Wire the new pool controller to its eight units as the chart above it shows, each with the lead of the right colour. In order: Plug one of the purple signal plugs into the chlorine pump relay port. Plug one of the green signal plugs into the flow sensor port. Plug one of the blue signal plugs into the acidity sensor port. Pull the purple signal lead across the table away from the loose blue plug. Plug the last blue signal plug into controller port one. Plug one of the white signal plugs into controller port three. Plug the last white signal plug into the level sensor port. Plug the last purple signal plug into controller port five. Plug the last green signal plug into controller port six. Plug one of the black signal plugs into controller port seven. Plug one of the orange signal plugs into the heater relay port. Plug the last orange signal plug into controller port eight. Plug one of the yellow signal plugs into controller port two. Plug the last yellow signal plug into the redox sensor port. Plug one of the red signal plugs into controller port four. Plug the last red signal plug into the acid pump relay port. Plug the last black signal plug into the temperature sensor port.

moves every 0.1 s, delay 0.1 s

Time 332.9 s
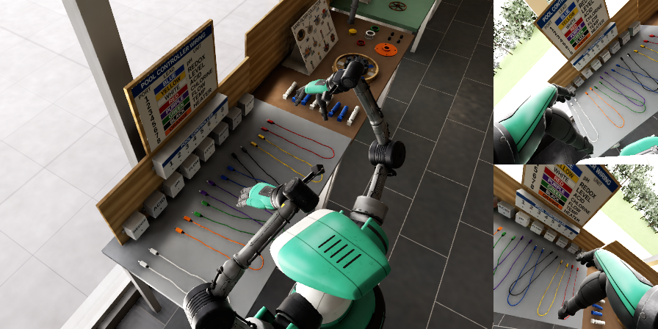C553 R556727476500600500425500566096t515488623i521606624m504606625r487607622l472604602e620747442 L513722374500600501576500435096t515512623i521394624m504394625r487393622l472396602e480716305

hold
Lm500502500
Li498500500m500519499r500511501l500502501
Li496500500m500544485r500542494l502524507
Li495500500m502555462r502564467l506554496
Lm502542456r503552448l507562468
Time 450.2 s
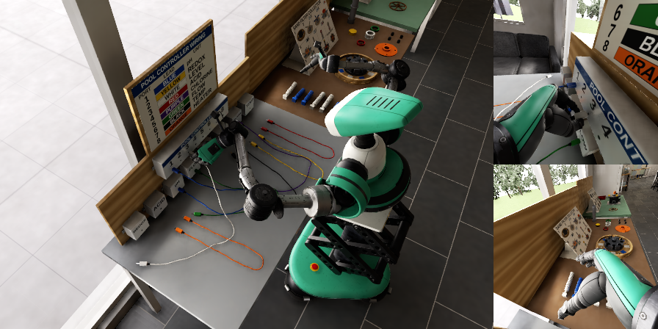C553 R573777605440571537553500585096t515488623i521606624m504606625r487607622l472604602e668770579 L447790480439570538553500585003t515466625i516440626m506457574r490460566l479461559e512758402

Lt502487495i503516494m500500497r500500497l500500497
Lt502485495i503516494m500500497
Lm500500497r500500497
Lm500500497r500500497l501499498
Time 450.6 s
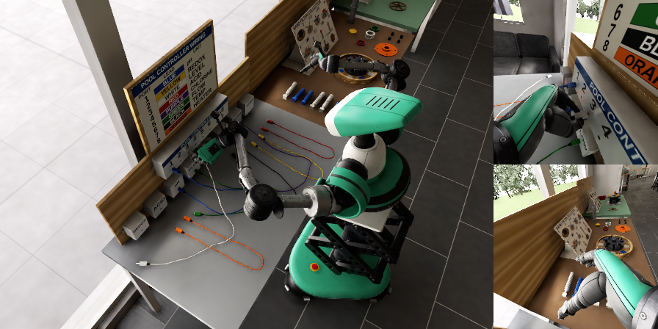C553 R573778605440571537553500585096t515488623i521606624m504606625r487607622l472604602e668770579 L447790480439570538553500585002t515465624i516442625m506457571r490460563l479461556e512758402

Lm500500497l501499498
Lm500500497r500500497l501499498
Lm500500497l500500498
Lm500500497r500499497l500500498
hold
Lm500500497r500499498l500499498
hold
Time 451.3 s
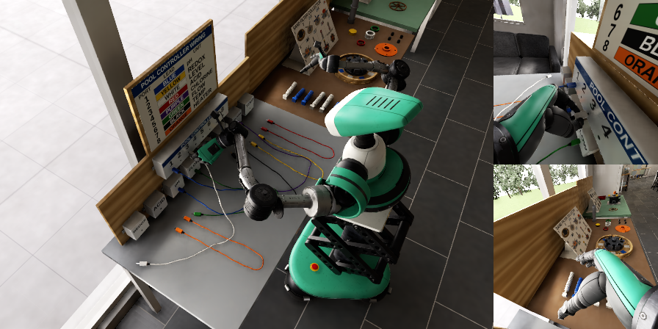C553 R573778605440571537553500585096t515488623i521606624m504606625r487607622l472604602e668770579 L447790480439570538553500585002t515465624i516442625m507456565r490459557l479459552e512758402

hold
L498500503500499500500t502477491i504524489m500499500r499498499
L496500504500497500500t504466483i507535481
L495500506500497501500t505465482i507535480m500499500
L495501507500497501500i508536479
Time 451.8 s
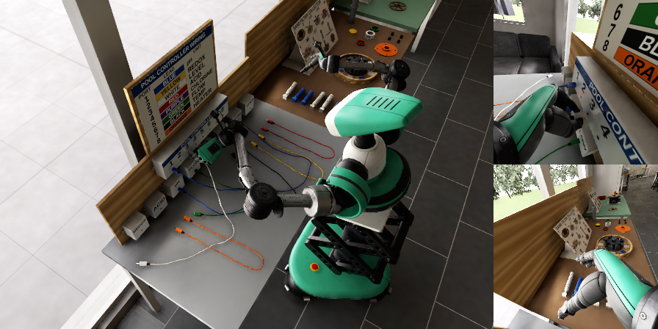C553 R574777605440571537553500585096t515488623i521606624m504606625r487607622l472604602e668770579 L446790480438570537551500586001t514464623i516442625m507456564r490457556l478459551e511758403

L495501508500498500500e498497511
L494501508500498500500t507467483m500500499e501495510
L494502507e499498508
hold
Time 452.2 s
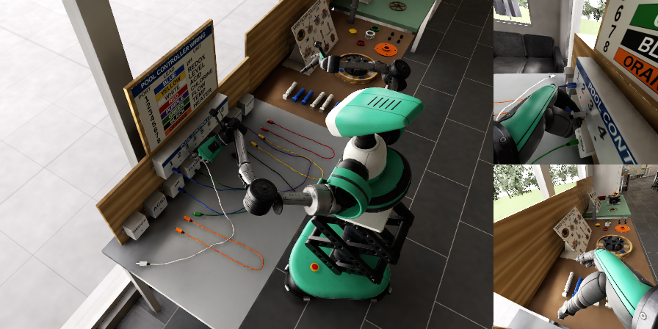C553 R574777605440570537553500585096t515488623i521606624m504606625r487607622l472604602e668770579 L446790481437570534547500588000t513463623i516441625m507455563r490457556l478459551e511757407

L496502504
L496501504
hold
hold
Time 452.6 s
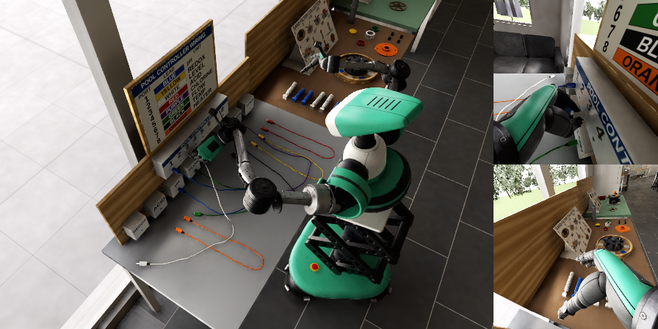C553 R574777605440571537553500585096t515488623i521606624m504606625r487607622l472604602e668770579 L445790481436570533547500588000t513463623i516441625m507455563r490457556l478459551e511757407

L497501503
L498501501500503500500
L499501500500505500500
L500500499500506500500
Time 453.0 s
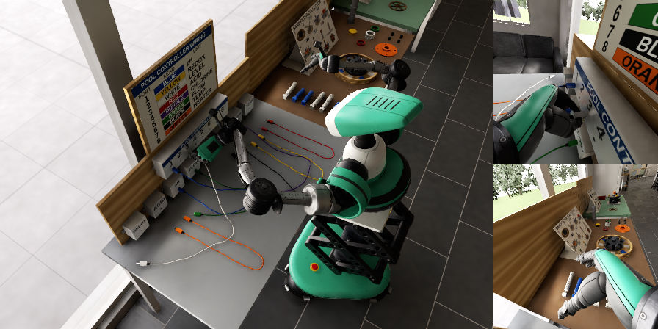C553 R574777605440571537553500585096t515488623i521606624m504606625r487607622l472604602e668770579 L445790481437570534548500588000t513463623i516441625m507455563r490457556l478459551e511757406

hold
L501499500500502500500
L501499500
hold
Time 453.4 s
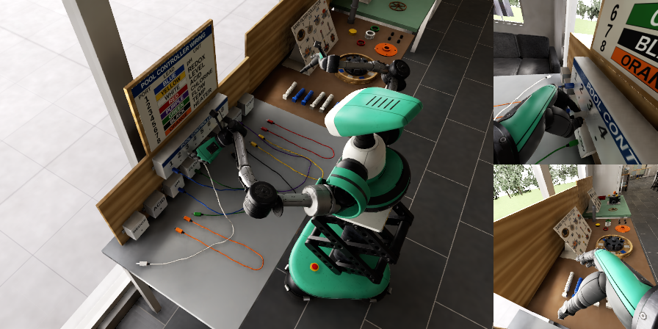C553 R573777605440571537553500585096t515488623i521606624m504606625r487607622l472604602e668770579 L445790481439570537552501585000t515463623i516441625m507455563r490457556l478459551e511757403

hold
Lt503482493i504520492
L500499501t500499500i500501500
Lt500501500i499499500
Lt500502500i499499500
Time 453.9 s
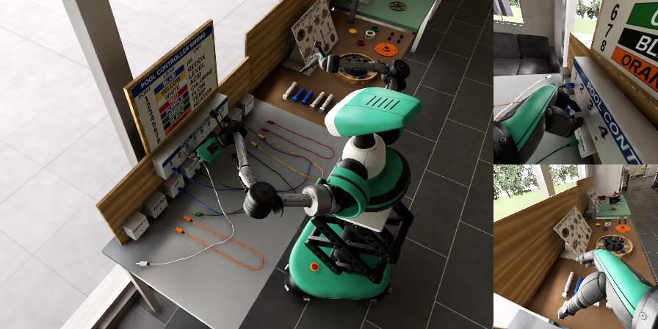C553 R573777605440571537553500585096t515488623i521606624m504606625r487607622l472604602e668770579 L445790480439570537552501585001t515464623i518440626m507455562r490457556l478459551e512757403

Lt500502499i499499499
Lt500502499i499499499
Lt500506500i499495499m500501504r500501502l500500502
Lt500506501i499494500r500502506l500501503
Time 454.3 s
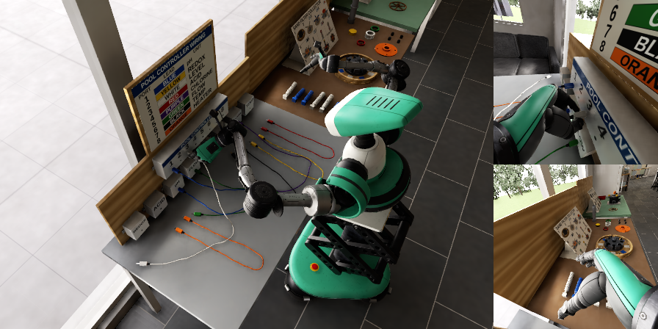C553 R573778605440571537553500585096t515488623i521606624m504606625r487607622l472604602e668770579 L445790481439570537553501585005t515466623i515438625m507455562r490457556l478459551e512757403

Li500497500m500501508r500501505l501502506
Lt500502501m500500505
L501499499r500500502l500500503
L503497497m499500502r500500502l500500502
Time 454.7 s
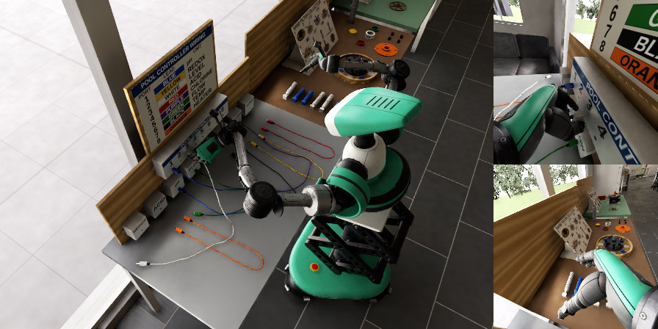C553 R573778605440571537553500585096t515488623i521606624m504606625r487607622l472604602e668770579 L445790481439570537553501585012t515472624i515433625m507457569r490459561l479460556e512757403

L506493495m499500502r500500502l500500502
L513487491r500500502
L521483487m500500502
L528484483m500500502
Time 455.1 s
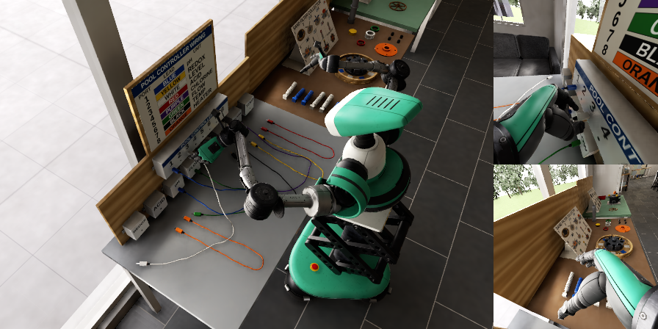C553 R573778605440571537553500585096t515488623i521606624m504606625r487607622l472604602e668770579 L448787479439570537553501585013t515472624i515433625m506457572r490459564l478461559e512757400

L531489481m500500502r500501501l501500501
L527494483
L519496488
L510498494500500499500r500500501
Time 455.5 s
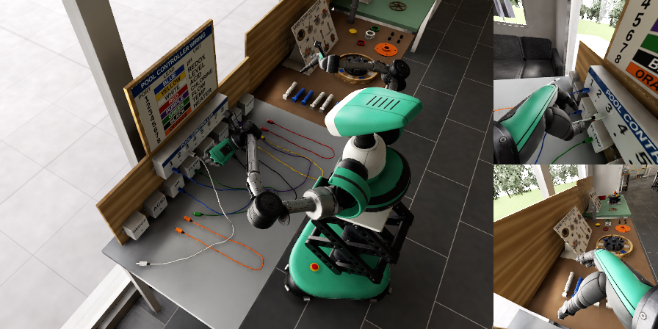C553 R573777605440571537553500585096t515488623i521606624m504606625r487607622l472604602e668770579 L460782472438569538553501585012t515472624i515433625m506457574r490459565l479461560e515756392

hold
hold
L500501491500499500500t500499500
L500502480500497499500t500496500i500504500
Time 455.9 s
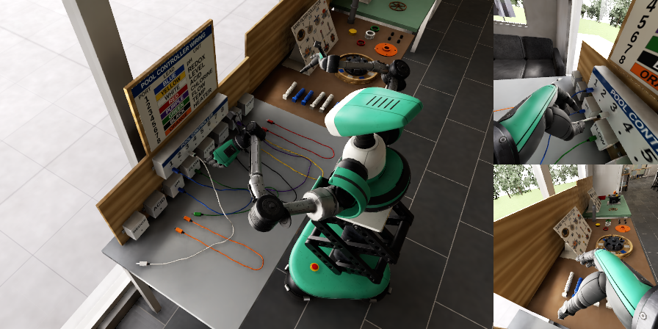C553 R573778605440571537553500585096t515488623i521606624m504606625r487607622l472604602e668770579 L462781470439570538553500585012t515472624i515433625m506457574r490459566l479461560e516756390

L500503467500494499500
L499503457500493499500t500496500i500504500
L495504452500492498500t500496500i500504500e516510469
L490505451499492498500i500504500
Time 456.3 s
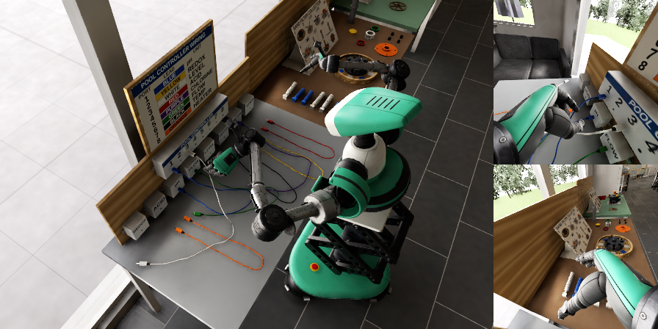C553 R573778605440571537553500585096t515488623i521606624m504606625r487607622l472604602e668770579 L462782460437570534548500588008t515469624i515436625m506457574r490459566l479461560e519760381

L483505454499492498500t500496500i500504500
L477505456500492499500t500496500i500505500
L473505457500492499500t500496500i501505500
L473505457500492499500t500496500i501505500
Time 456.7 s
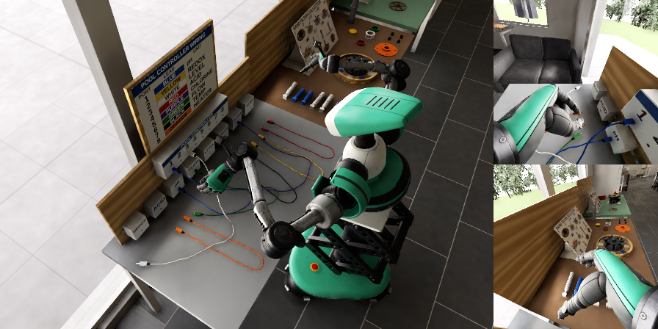C553 R573778605440571537553500585096t515488623i521606624m504606625r487607622l472604602e668770579 L455785436436572526536499593000t515464624i516441625m506457574r490459566l479461560e526766370

L473505458500492499500t500496500i501505500
L473504458500492499500t500496500i500505500
L472504457499492499500t500496500
L472505457499493499500t501491497i502510496m500500499r500500499l500500499
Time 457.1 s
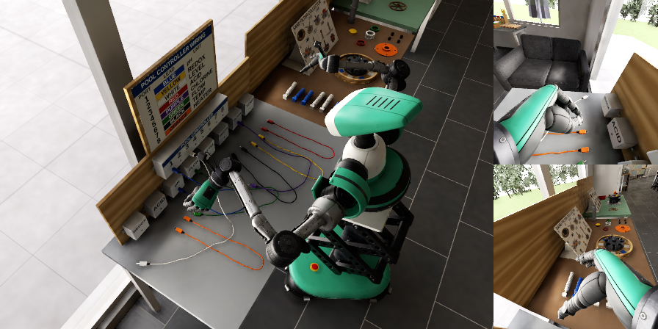C553 R573778605440571537553500585096t515488623i521606624m504606625r487607622l472604602e668770579 L444787418435573518525498597000t515460624i517447626m506457574r490459566l479461560e530770366

L472505458500493499500t503477490i505524489m500500497r500500497l500500497
L472505458500492499500t502483493i503517493l501500497
L472508460500492499500t501493498i501507498m500500497r500500497
L471513463500493500500t501497499i501504499m500500497r500500497l501500497
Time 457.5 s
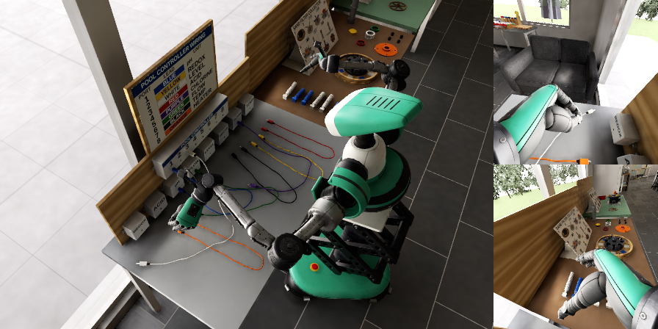C553 R573777605440571537553500585096t515488623i521606624m504606625r487607622l472604602e668770579 L432789399435575511514498599000t515458624i517449625m506457571r490459564l479461558e530771365

L471525472499494500500m500500497e492497508
L473535483499495500500m500500497r500499497l500500498e488496511
L477542496t501496498i501504499m500499498l500499499e486498515
L481546504m500499500r500499499
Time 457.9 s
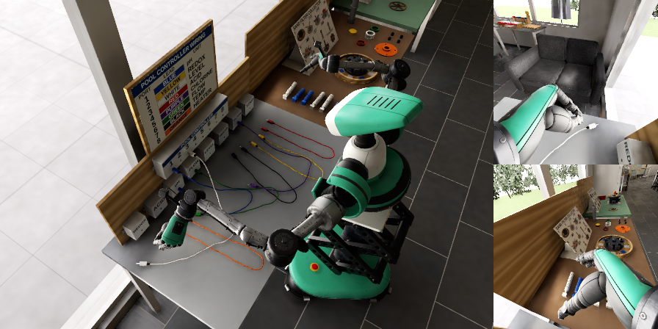C553 R573777605440571537553500585096t515488623i521606624m504606625r487607622l472604602e668770579 L420799386435576505506499600000t515460624i517448626m506457568r490459561l479461555e527770368

L484544509t500496498
L488540509i500503499r500500501
L492534507
L496528504
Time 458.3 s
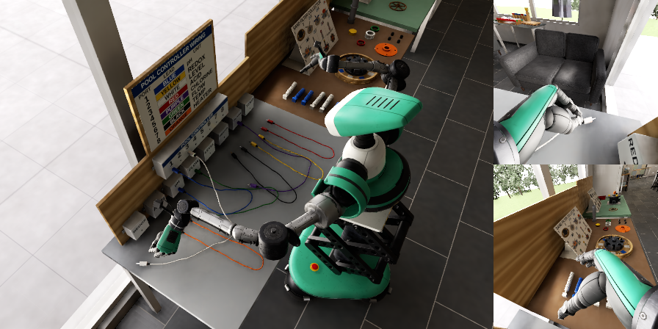C553 R573777605440571537553500585096t515488623i521606624m504606625r487607622l472604602e668771579 L412818388435576504505499600000t515460624i518449626m506456568r490459560l479460554e521772375

L499520503
L500512501500499500500t501496498
L500505501
hold
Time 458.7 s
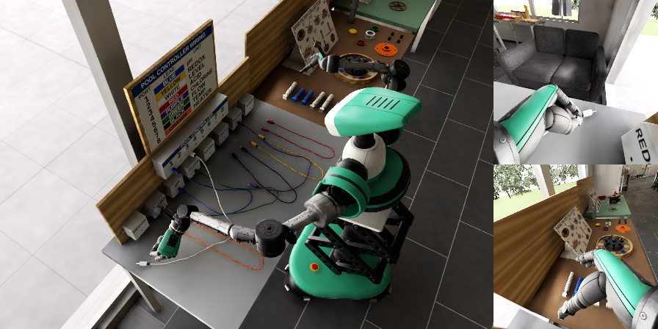C553 R573778605440571537553500585096t515488623i521606624m504606625r487607622l472604602e668770579 L411827389435576504505499600000t515461624i517449625m506456568r490459561l479460554e519774378

L501500500t500496499
hold
L500500499i500501499
L497501498t501500499i500496500m500501502r500500501l500500501
L493504497t500508500i498485502m500501504r500500502l500501504
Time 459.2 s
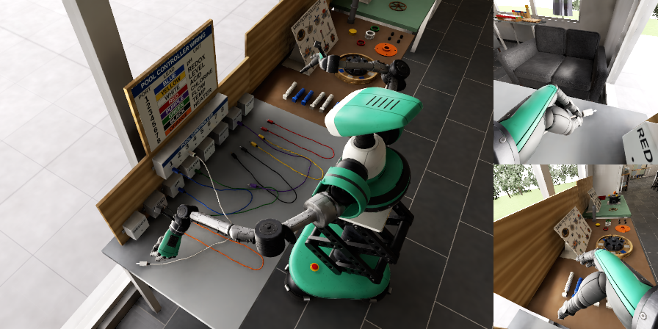C553 R573778605440571537553500585096t515488623i521606624m504606625r487607622l472604602e668770579 L411828389435576504504499600000t514461624i517450625m506456568r490459561l479460554e519774378

L491505496t500513500i498482501m500500506
L491505495i498480501r500500502l500501504
L492505495i499489499r500500502l500500502
L492505495t500502500i499496499r500500502
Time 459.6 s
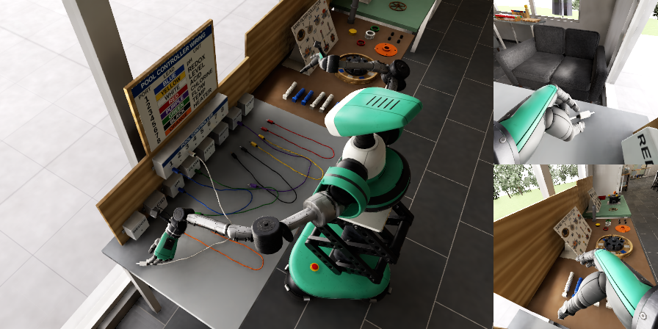C553 R573778605440571537553500585096t515488623i521606624m504606625r487607622l472604602e668770579 L408830388435576504504499600011t514472624i516435627m506456574r490459563l479461558e517775381

L492506496499501501500r500500502
L492506495
L492507496r500501501
L494508497t501499500r500501501
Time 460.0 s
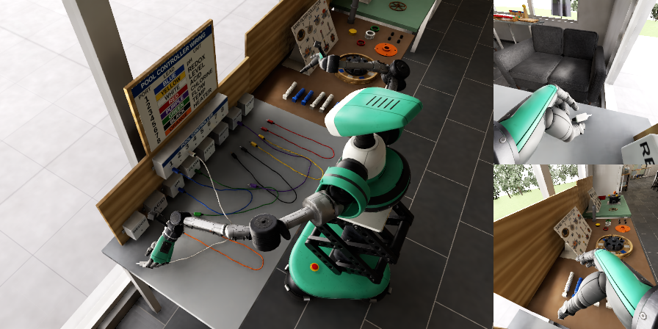C553 R573778605440571537553500585096t515488623i521606624m504606625r487607622l472604602e668771579 L404833386435576504505500600016t514474624i515432626m506456574r490459565l478461560e516776384

L496510498
L498511499
L499510500
L500508499
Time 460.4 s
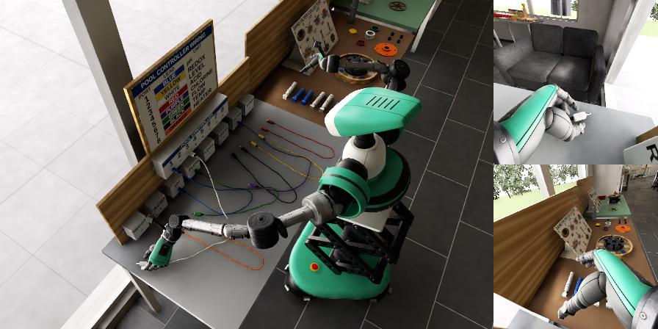C553 R573778605440571537553500585096t515488623i521606624m504606625r487607622l472604602e668771579 L402838385435576504505500600015t515474624i515432626m506456574r490460566l478461560e514778387

L500505500
hold
Li499500500
Li500501500
Lt500499501i500503500
L500500500t500497500i500505500
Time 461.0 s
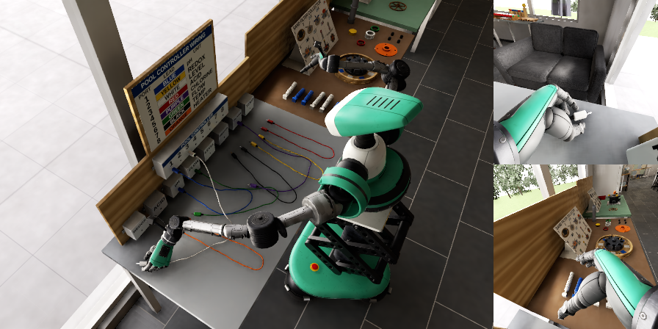C553 R573778605440571537553500585096t515488623i521606624m504606625r487607622l472604602e668770579 L402839385434575503505500600015t515473624i515432626m506456574r490460566l478461560e514779388

L499499500t500496500i500505500
L499498500t499495500i500506500
Li501506500
Lt500497500i501506500
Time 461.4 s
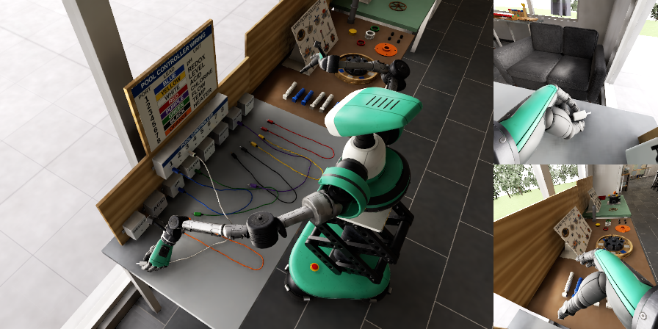C553 R573778605440571537553500585096t515488623i521606624m504606625r487607622l472604602e668771579 L402839385435576504505500600007t515469624i515438626m506456574r490460566l478461560e514779388

Lt500496500i500507500
Lt500499500i500504499
Lt501493498i501508497m500500499r500500499l501500499
Lt501487496i502513495m500500497r500500497l501500497
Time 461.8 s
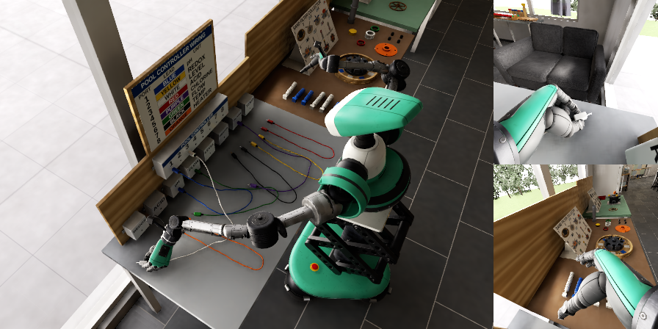C553 R573777605440571537553500585096t515488623i521606624m504606625r487607622l472604602e668770579 L402838385435576504505500600004t515468625i516442627m506456574r490460566l478461560e514779387

Lt502483494i503515494
Lm500500497r500500497
Lt502483495i503517494m500500497r500500497l500500498
Lt502484495m500500497l500500498
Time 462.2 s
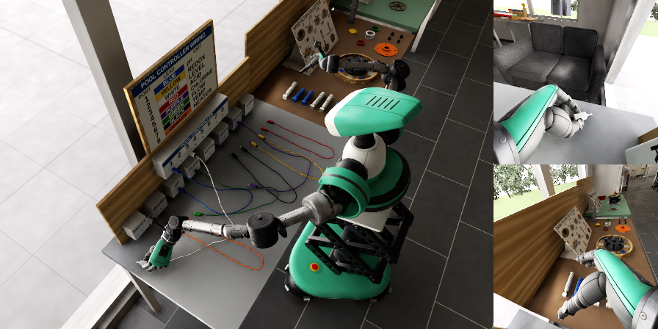C553 R573778605440571537553500585096t515488623i521606624m504606625r487607622l472604602e668770579 L402838385435576504505500600002t515466624i517443626m506456571r490460563l479461557e514779387

L501498500m500500497r500500497l500499498
L502490499m500500497r500500497l501499498
L504479498
L507463496m500500497r500499498l500499498e508483484
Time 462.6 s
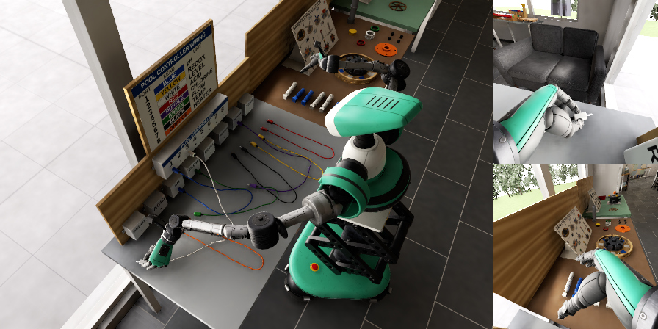C553 R573778605440571537553500585096t515488623i521606624m504606625r487607622l472604602e668771579 L403836385435576504505500600002t514466624i516443626m506456567r490460559l479460554e514778386

L509450495
L511442494m500500497r499499498l500500498
L511439494m500499498r499499498l500499498
L510437494
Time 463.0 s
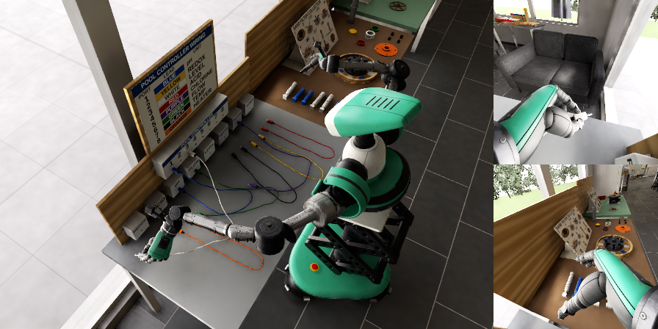C553 R573777605440571537553500585096t515488623i521606624m504606625r487607622l472604602e668771579 L407814382434575503505500600002t514466624i516443626m506456564r490459557l479459552e519771379

L510437494
L511438493t503484495r500498500
L511438494
L511438495e504484500
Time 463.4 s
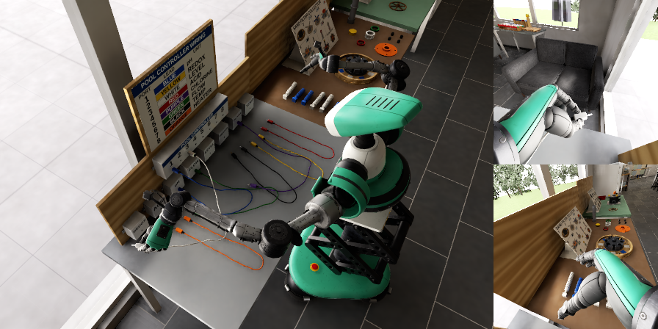C553 R573778605440571537553500585096t515488623i521606624m504606625r487607622l472604602e668771579 L411788379434575503505500600003t515466624i516443626m506455563r490458556l478458551e523767374

L513439500500501500500e502482502
L521447513500503500500
L528460528499505500500
L532479541499506500500
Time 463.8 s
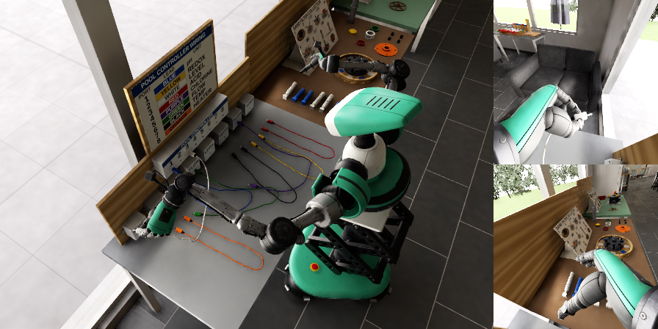C553 R573778605440571537553500585096t515488623i521606624m504606625r487607622l472604602e668770579 L419764382435575505508500600003t515467624i516443626m506455563r490457556l478458551e525761373

L534494549500507500500
L534503553500508499500
L534506553500508499500
L534507553500508499500e500495502
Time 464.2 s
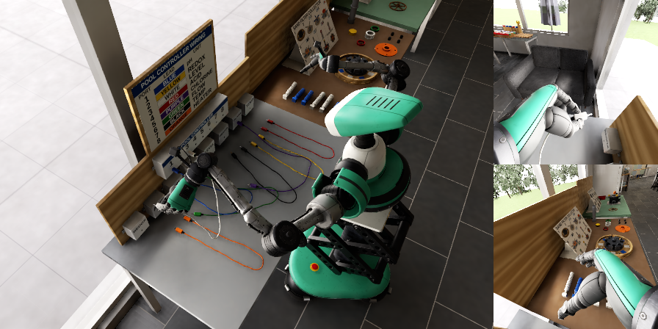C553 R573778605440571537553500585096t515488623i521606624m504606625r487607622l472604602e668770579 L431761400435575511517500599003t515467624i516443626m506455563r490457556l478458551e527761371

L534506553500508499500
L534505553500508499500
L534506554500508499500
L534507553500508499500
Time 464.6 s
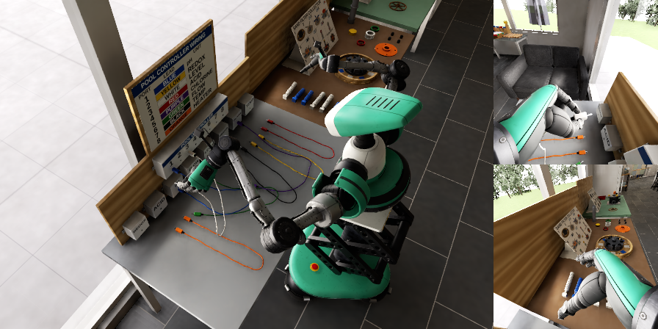C553 R573777605440571537553500585096t515488623i521606624m504606625r487607622l472604602e668771579 L447763426437575518529501596003t515467624i516443626m506455563r490457556l478458551e526759372

L534507553500508499500
L534506553500508499500e491485521
L533507553500508499500e491483525
L533510552500508499500e493480527
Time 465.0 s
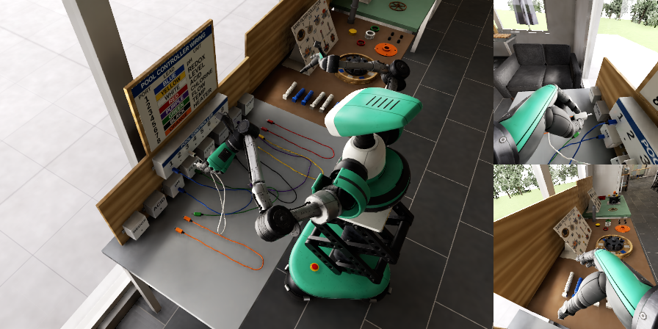C553 R573777605440571537553500585096t515488623i521606624m504606625r487607622l472604602e668771579 L460765446439576524538501592003t515467624i516443626m506455563r490457556l478458551e522754380

L532516551500507499500e494479529
L531521549501506500500e496478532
L530528547500506500500e499476534
L528533544500505499500e498482537
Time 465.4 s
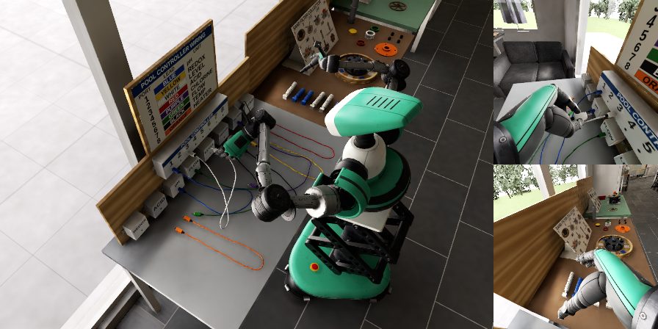C553 R573778605440571537553500585096t515488623i521606624m504606625r487607622l472604602e668770579 L475773471442575531548501588003t515467624i516443626m506455563r490457556l478458551e519745393

L525536541500504499500e497487540
L518543538500504499500e496493541
L509547534e494502540
L497552527500502500500e490514534
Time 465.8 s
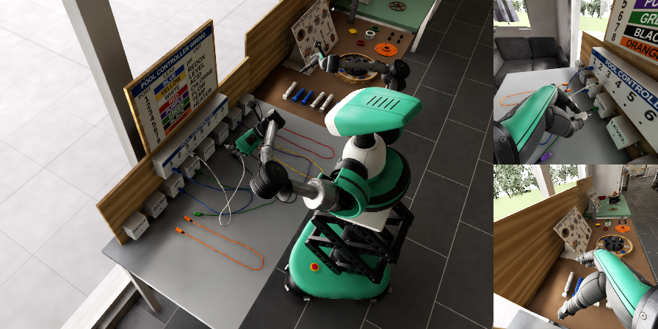C553 R573777605440571537553500585096t515488623i521606624m504606625r487607622l472604602e668770579 L484790489445576534554501584003t515467624i516443626m506455563r490457556l478458551e518739410

L486555520e489521528
L480554515e489525523
L479550512e488531517
L481541511e491526515
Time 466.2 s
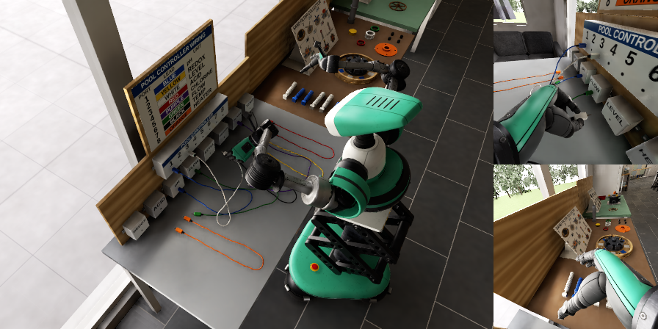C553 R573778605440571537553500585096t515488623i521606624m504606625r487607622l472604602e668771579 L479813498445576535554501584003t515467624i516443626m506455563r490457556l478458551e514747424

L482533510
L483519509
L484510508
L488502506
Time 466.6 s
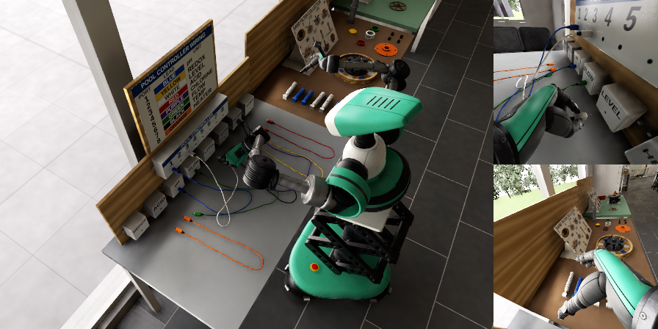C553 R573778605440571537553500585096t515488623i521606624m504606625r487607622l472604602e668770579 L471825502445576535554501584003t515467624i516443626m506455563r490457556l478458551e511756430

L493500503
L497499502
L498500501501500500500
hold
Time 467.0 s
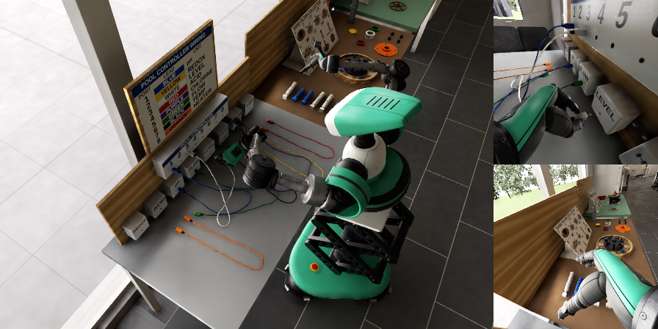C553 R573778605440571537553500585096t515488623i521606624m504606625r487607622l472604602e668770579 L469826504445576535555501584003t515467624i516443626m506455563r490457556l478458551e511757432

L499499500
hold
hold
L499499502500499500500
L498499504500498500500
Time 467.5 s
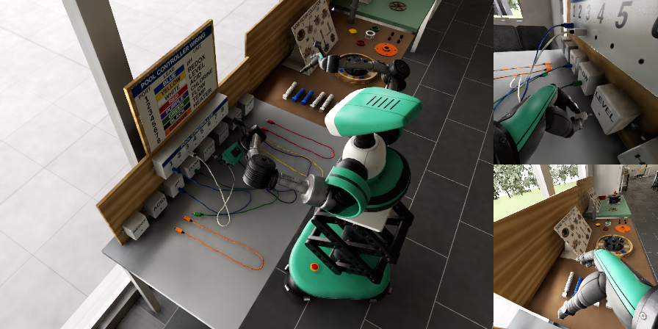C553 R573778605440571537553500585096t515488623i521606624m504606625r487607622l472604602e668770579 L468826504445576535555500584003t515467624i516443626m506455563r490457556l478458551e511757431

L498499505501497500500
L498499506501497499500
L498499505500498499500
L498498503500498500500t504484495
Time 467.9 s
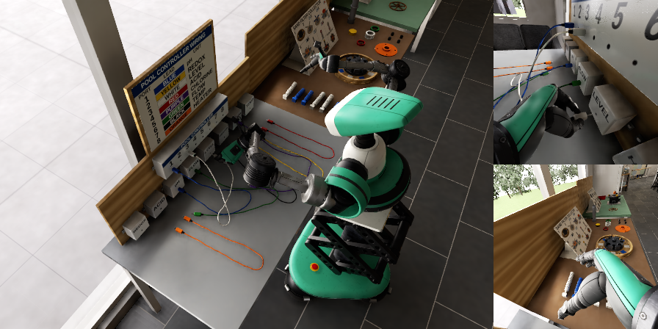C553 R573778605440571537553500585096t515488623i521606624m504606625r487607622l472604602e668770579 L467825506444576534551499586003t515467624i516443626m506455563r490457556l478458551e512758434

L498499502
L497499502
L496500503
L496500503
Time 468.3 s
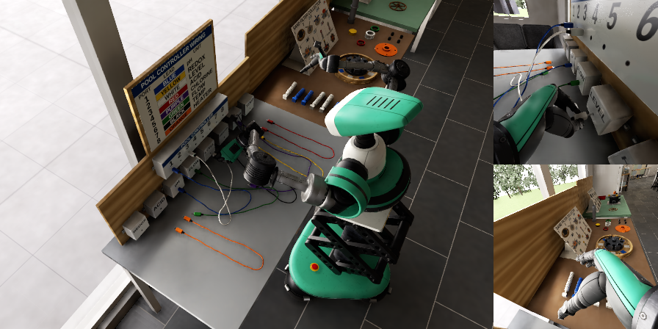C553 R573778605440571537553500585096t515488623i521606624m504606625r487607622l472604602e668770579 L466825507444576533550499587003t515467624i516443626m506455563r490457556l478458551e512758436

L496500503500499500500
L496499503
hold
hold
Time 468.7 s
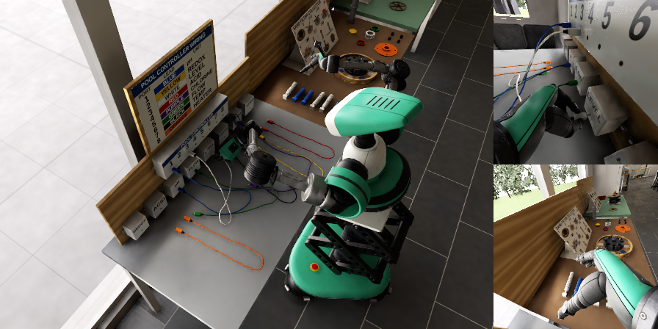C553 R573777605440571537553500585096t515488623i521606624m504606625r487607622l472604602e668770579 L465825508444576532549499587003t515467624i516443626m506455563r490457556l478458551e512759437

hold
L496501503500499500500t505475490i505526487l500501501
L494501505t507464482i508536478
L494501506500498501500t507463481i508537477
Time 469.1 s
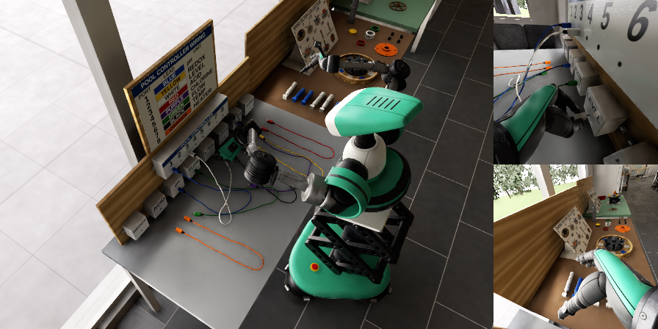C553 R574777605440571537553500585096t515488623i521606624m504606625r487607622l472604602e668770579 L464825508444576532548499588003t514466624i516443626m506455563r490457556l478458551e512759438

L494500507501497501500t508463481
L494501508l500499500
L494501508500498500500i509538477
L494502507
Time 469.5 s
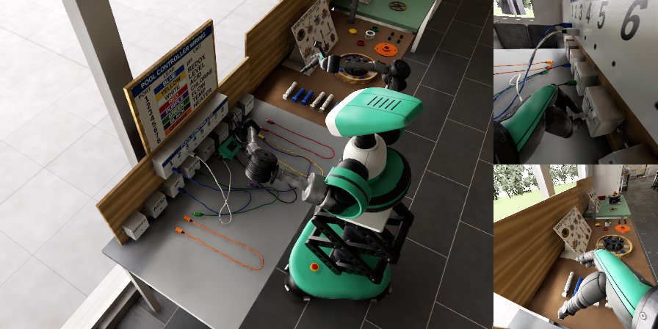C553 R574777605440570537553500585096t515488623i521606624m504606625r487607622l472604602e668770579 L463825509442576530545499589001t513464623i516442626m506455563r490457556l478459551e513761441

L494502506t507465482
L493501505501500501500
hold
hold
